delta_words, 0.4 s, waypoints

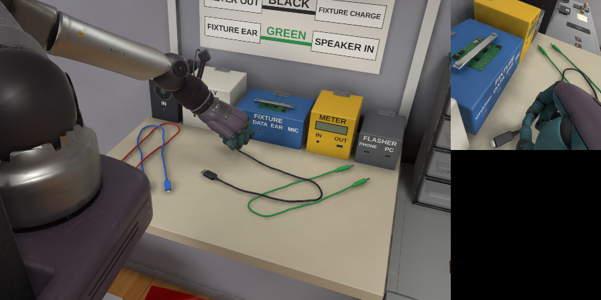R 29 550 871, 12 93 34, 93 1 -37, 0, tips 17 40 107, 19 52 108, 6 43 74, -10 40 66, -21 39 59. Base. Camera 579, 1 55 83, 100 -1 0

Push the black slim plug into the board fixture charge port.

R down 2 away 1 ccw 4t500495500i500505499m500500499r500500498l500500500 B500501500
